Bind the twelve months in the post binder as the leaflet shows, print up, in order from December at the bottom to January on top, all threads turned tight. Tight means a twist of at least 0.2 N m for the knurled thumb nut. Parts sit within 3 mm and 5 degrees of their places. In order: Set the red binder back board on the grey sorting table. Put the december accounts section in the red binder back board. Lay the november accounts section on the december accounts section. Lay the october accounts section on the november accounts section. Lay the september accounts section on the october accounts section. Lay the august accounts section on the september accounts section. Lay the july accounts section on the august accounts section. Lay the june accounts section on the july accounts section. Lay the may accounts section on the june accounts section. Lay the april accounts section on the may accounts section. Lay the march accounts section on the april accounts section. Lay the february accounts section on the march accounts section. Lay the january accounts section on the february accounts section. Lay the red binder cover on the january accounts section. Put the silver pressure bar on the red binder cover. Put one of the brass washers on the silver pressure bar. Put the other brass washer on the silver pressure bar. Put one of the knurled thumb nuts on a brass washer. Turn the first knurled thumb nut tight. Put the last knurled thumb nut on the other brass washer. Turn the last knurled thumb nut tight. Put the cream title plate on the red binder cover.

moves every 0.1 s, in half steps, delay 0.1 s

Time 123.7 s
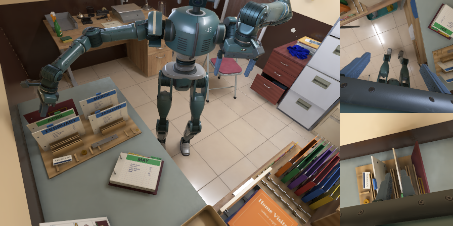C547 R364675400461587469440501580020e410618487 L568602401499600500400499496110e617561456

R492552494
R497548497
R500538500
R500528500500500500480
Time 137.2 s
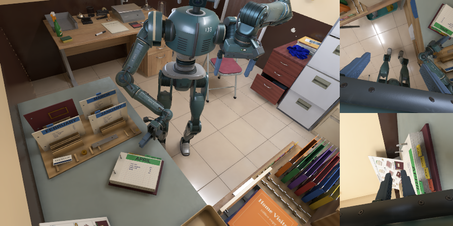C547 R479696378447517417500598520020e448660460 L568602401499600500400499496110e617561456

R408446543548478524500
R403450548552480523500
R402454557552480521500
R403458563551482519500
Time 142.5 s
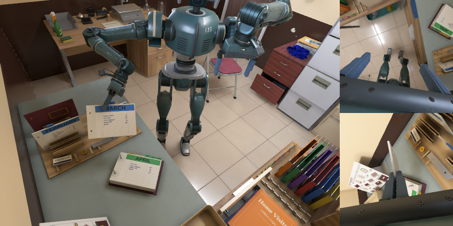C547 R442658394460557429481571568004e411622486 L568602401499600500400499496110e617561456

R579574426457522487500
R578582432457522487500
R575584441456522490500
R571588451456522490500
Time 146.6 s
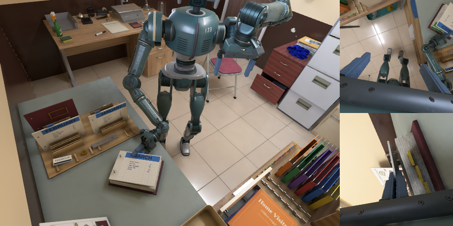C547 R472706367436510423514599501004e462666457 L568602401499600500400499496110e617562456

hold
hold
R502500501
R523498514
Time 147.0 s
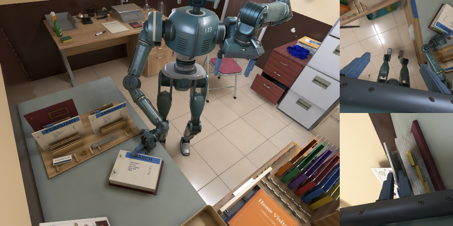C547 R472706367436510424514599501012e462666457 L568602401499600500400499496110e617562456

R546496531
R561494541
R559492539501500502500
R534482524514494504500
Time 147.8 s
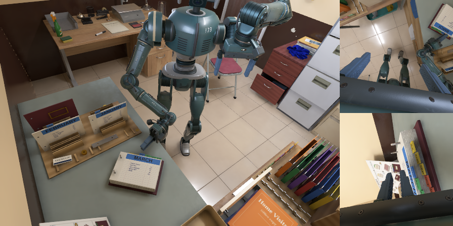C547 R481699375441521422508597521020e456664458 L568602401499600500400499496110e617561456

R410456490554478514500
R398458494554476514500
R393460495551476512500
R385464497549478511500e426418531
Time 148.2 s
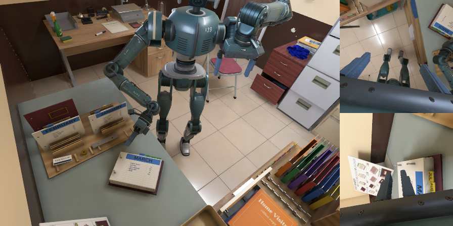C547 R463690373450546427491582557020e435649461 L568602401499600500400499496110e617561456

R384468502544480510500
R384470508542480509500
R382472511540480509500
R381474513536480509500
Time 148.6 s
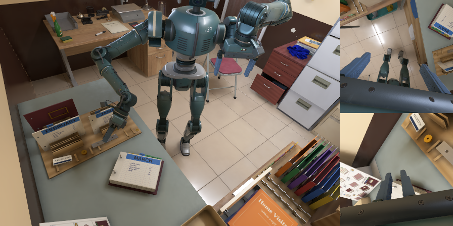C547 R438683373456565438475557578020e422633469 L568602401499600500400499496110e617561456

R380476517534480509500
R379476522534482509500
R380480524531482508500
R381484528529482508500
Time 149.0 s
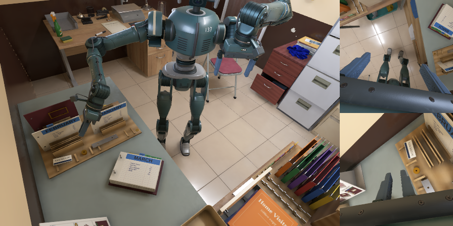C547 R413677377459577450460534585020e416625476 L568602401499600500400499496110e617561456

R382486531529482508500
R388488532527484509500
R399494533525484507500
R419502529523484506500
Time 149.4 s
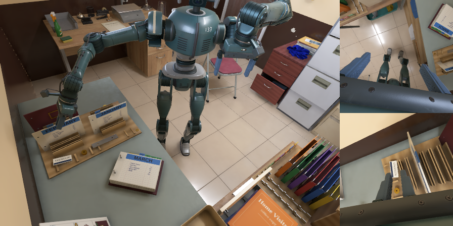C547 R388674383461584462448514584020e414621478 L568602401499600500400499496110e617561456

R439506526519488507500
R467506516512492505500
hold
hold
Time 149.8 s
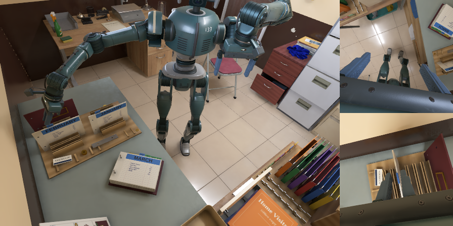C547 R374675388460587470440501580020e414621477 L568602401499600500400499496110e617561456

hold
hold
R499524496
R496544495
R498552494
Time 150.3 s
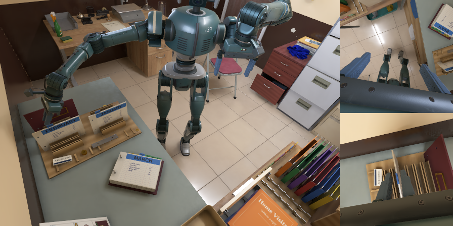C547 R374676388460587470440500580020e415622476 L568602401499600500400499496110e617561456

R499548498
R502538499
R500528500498500501480
R500516500
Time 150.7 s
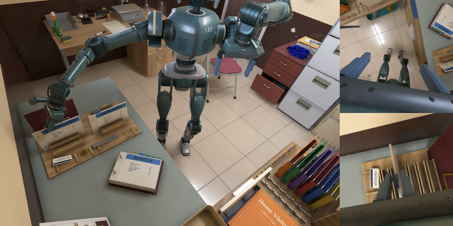C547 R374686387460587470440500580020e416625474 L568602401499600500400499496110e617561456

hold
hold
R500498500
R500486500
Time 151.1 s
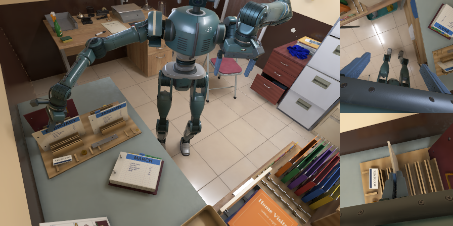C547 R374689387460586469440501580004e417626474 L568602401499600500400499496110e617561456

R500472500
R500460500
R500450500e492478502
R500438500e492476502
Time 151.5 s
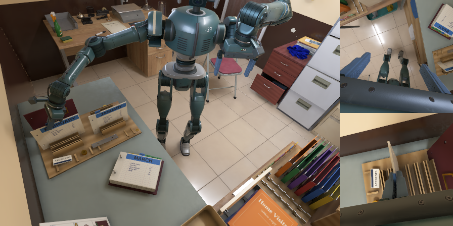C547 R374684387460586469440501580004e416624475 L568602401499600500400499496110e617561456

R500426500e493476504
R500406500e493472506
R500388500499500498500
R500376500
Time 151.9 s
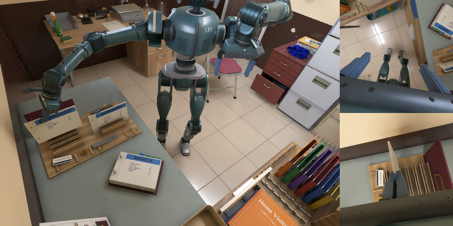C547 R374668387460586469440501580004e414619476 L568602401499600500400499496110e617561456

R505382496498504501500
R530426475489514505500
R559474450479524508500
R582518437473526508500
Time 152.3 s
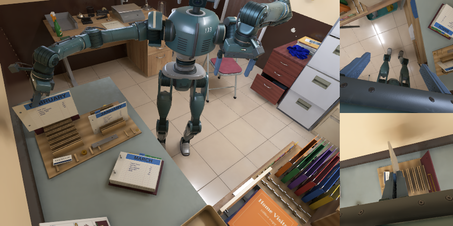C547 R376645385458585468444503583004e415614474 L568602401499600500400499496110e617562456

R597536437471526506500
R603546446471524506500
R607548451468522505500
R609550459465522502500e523526471
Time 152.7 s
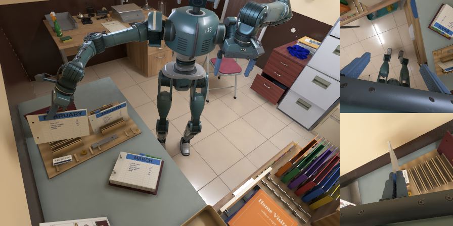C547 R395651372447575461460518590004e418618468 L568602401499600500400499496110e617562456

R609550467463522500500
R609552475460522499500
R611556481456520498500
R612556485453520495500
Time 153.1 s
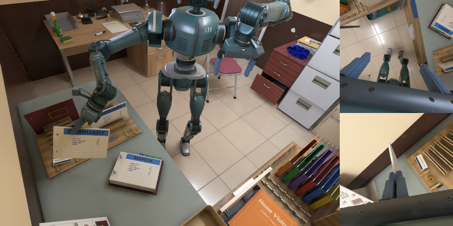C547 R419662365439562451474542587004e424625461 L568602401499600500400499496110e617561456

R610554492450518493500
R610556498448516492500
R609560502445514489500
R604562508442512485500
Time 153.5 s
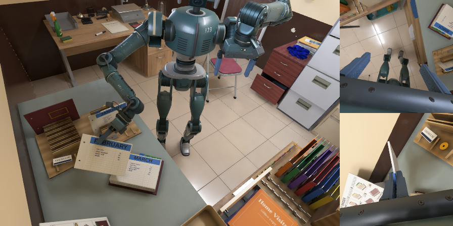C547 R442674363434545440487572569004e434638455 L568602401499600500400499496110e617561456

R595560513441508483500e562564491
R585558515443504483500e560560498
R570552513447502482500e555554503
R553546512455500482500e546546508
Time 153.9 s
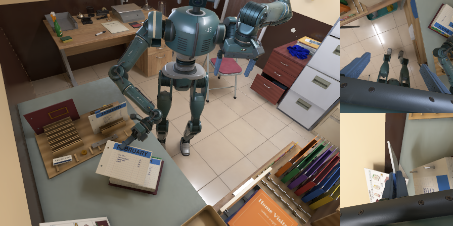C547 R463687365434525430500594533004e447652453 L568602401499600500400499496110e617561456

R536538509463498486500e534534509
R518530505471498487500
R509524504478498490500
R504512501488498495500
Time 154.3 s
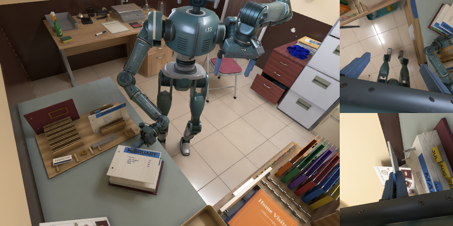C547 R471696367436512424512599506004e455660455 L568602401499600500400499496110e617561456

hold
hold
hold
R498500499
R498504499
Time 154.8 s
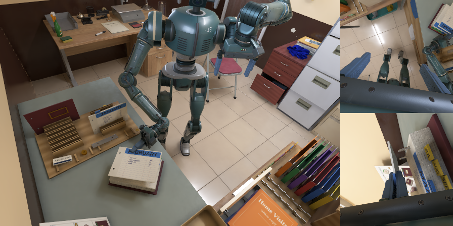C547 R472698368437510423514599501004e456661456 L568602401499600500400499496110e617561456

R499506498499502498500
R502506499
R500506500
R498510501
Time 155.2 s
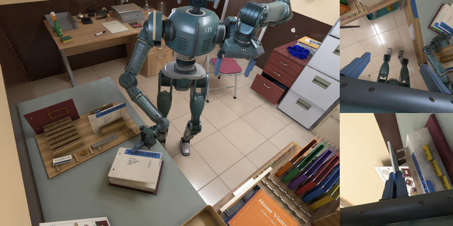C547 R472699367436510424515599501004e457662456 L568602401499600500400499496110e617561456

R500510500
R500510500
R502510499
R500510500
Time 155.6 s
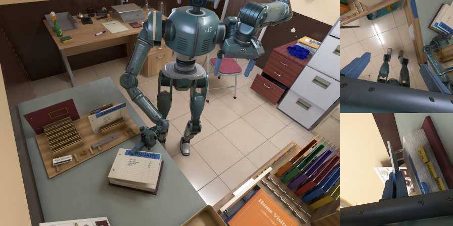C547 R472701367436510424515599501004e458662456 L568602401499600500400499496110e617561456

R500510500
R500510500
R502510499
R500510500
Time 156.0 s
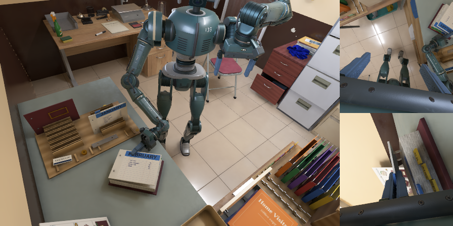C547 R472703367436510424515599501004e460663456 L568602401499600500400499496110e617561456

R500510500
R500512500
hold
R500504500
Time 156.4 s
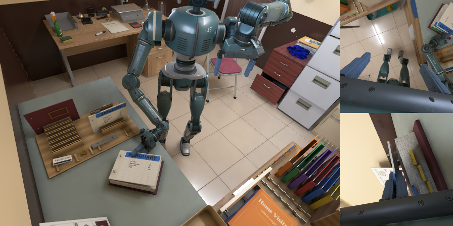C547 R472705367436510424514599501004e461664456 L568602401499600500400499496110e617561456

hold
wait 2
R500500500500500500510
R500500500500500500506
hold
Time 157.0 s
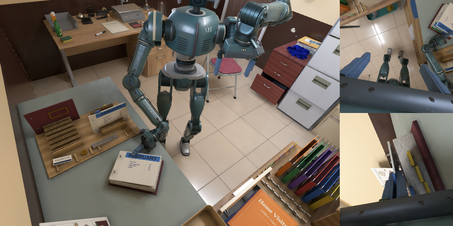C547 R472706367436510424515599501004e461664456 L568602401499600500400499496110e617561456

hold
R513498509
R534496524
R554496535
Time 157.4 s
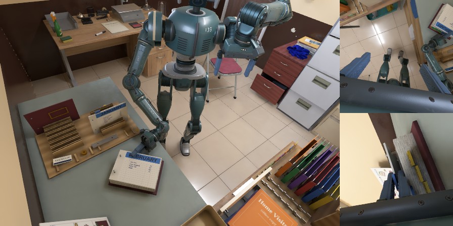C547 R473706368436510424514599501009e461664456 L568602401499600500400499496110e617561456

R564494542
R547488534507496502500
R512478520521490507500e462482498
R472464510534484511511
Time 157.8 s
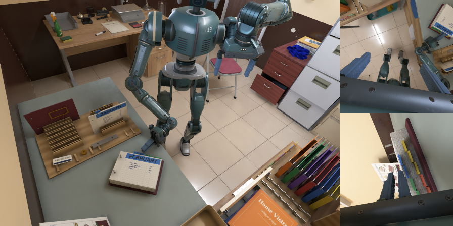C547 R484704376437512423514599503009e464667458 L568602401499600500400499496110e617561456

R446450515544478515500
R430440526548476515500
R421438537550476515500
R417442544550476515500
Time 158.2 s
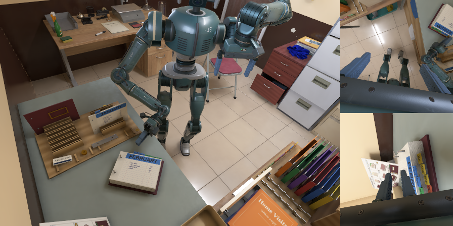C547 R475694380447529420502594534020e443656460 L568602401499600500400499496110e617561456

R412444550552476516500
R411450554552476516500
R413456558550476515500
R416464561550476515500
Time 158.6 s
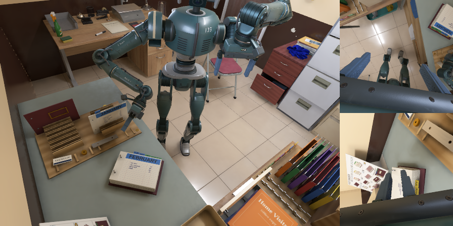C547 R457683391456553427482574565020e421637472 L568602401499600500400499496110e617561456

R419468565552476514500
R425474565552474514500
R429480564551474517500
R436486560551476517500
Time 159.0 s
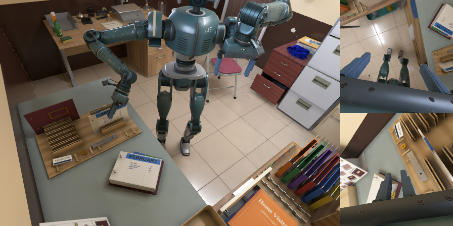C547 R440676404462573443462544582020e410621488 L568602401499600500400499496110e617561456

R448494552548478514500
R463500540541480511500
R478506525534482511500
R489506513523488508500
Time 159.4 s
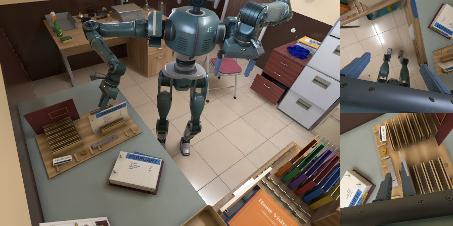C547 R429674415461585463445511583020e408614496 L568602401499600500400499496110e617561456

R495504505
R498502501502500501500
hold
hold
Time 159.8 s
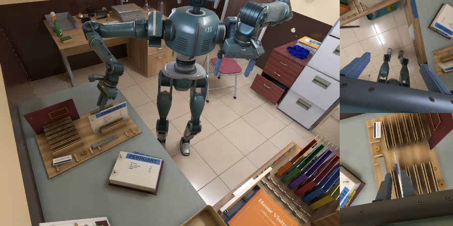C547 R427675417460587470440500580020e408615495 L568602401499600500400499496110e617561456

R501522502
R500546506
R500554506
R501548502
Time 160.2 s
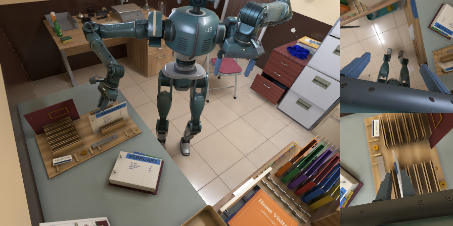C547 R427680418460587470440500580020e408616495 L568602401499600500400499496110e617561456

R502540499
R502530499499500498480
R500516500
R500504500500500500500
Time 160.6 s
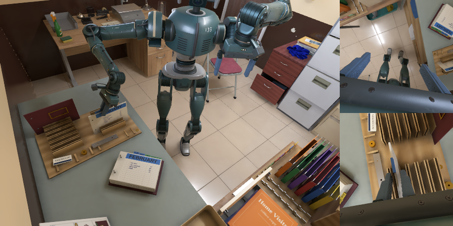C547 R427688418460587470440500580014e409618493 L568602401499600500400499496110e617561456

R500500500
hold
hold
R500498500
R500486500
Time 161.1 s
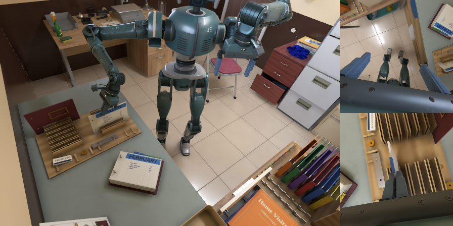C547 R427689418460587470440500580003e409618493 L568602401499600500400499496110e617561456

R500472500
R500460500
R500450500
R500438500
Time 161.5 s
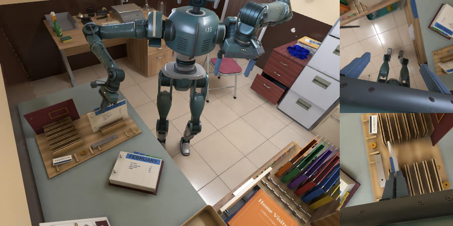C547 R427683418460587470440500580003e409617494 L568602401499600500400499496110e617561456

R500426500
R500406500
R502390499
R500378500
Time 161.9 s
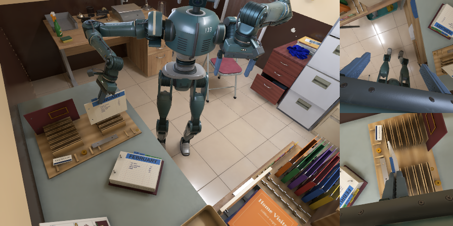C547 R427665418460587470440500580003e408614497 L568602401499600500400499496110e617561456

R501380498498502499500
R512422484481510493500
R524466466464520490500
R540508445452526486500
